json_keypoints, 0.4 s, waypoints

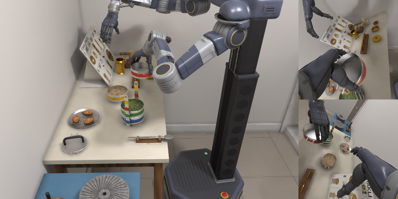R 525 -319 321, 0 1 -100, 42 91 0, 96, tips 13 -27 114, 21 121 114, 4 122 116, -13 122 113, -28 116 93. L 383 -115 224, 3 -4 -100, -51 86 -5, 96, tips 16 16 121, 22 -114 120, 4 -115 122, -13 -111 120, -28 -103 103. Base. Camera 531 1156 883, -12 -82 -56, -99 14 -1
{"right": {"points": [525.7, -319.3, 441.0, 500.9, -371.1, 320.7, 549.6, -265.9, 321.3], "thumb": [13.5, -26.7, 114.1], "index": [21.4, 120.8, 114.4], "middle": [4.2, 121.5, 115.7], "ring": [-12.7, 121.8, 112.5], "little": [-28.1, 116.3, 93.0]}, "left": {"points": [379.2, -110.8, 343.6, 352.9, -65.4, 221.0, 412.1, -165.0, 226.4], "thumb": [15.7, 15.8, 121.3], "index": [21.6, -113.9, 120.1], "middle": [4.3, -114.5, 122.1], "ring": [-12.5, -110.6, 120.2], "little": [-28.2, -103.1, 103.0]}, "base": [0.0, 0.0, 0.000]}

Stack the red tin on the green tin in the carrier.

{"right": {"points": [525.7, -319.1, 441.5, 500.7, -371.0, 321.3, 549.6, -265.8, 321.7], "thumb": [14.9, -27.6, 113.6], "index": [21.5, 120.8, 114.5], "middle": [4.4, 121.7, 115.6], "little": [-28.4, 117.7, 91.3]}, "left": {"points": [445.0, -62.9, 392.9, 425.9, -13.6, 270.5, 467.1, -122.0, 275.5], "thumb": [10.4, -22.2, 123.2], "index": [20.6, -80.8, 127.1], "middle": [4.7, -92.9, 125.0], "ring": [-10.6, -97.5, 123.2], "little": [-27.6, -103.5, 102.6]}, "base": [-0.1, 0.1, 0.000]}
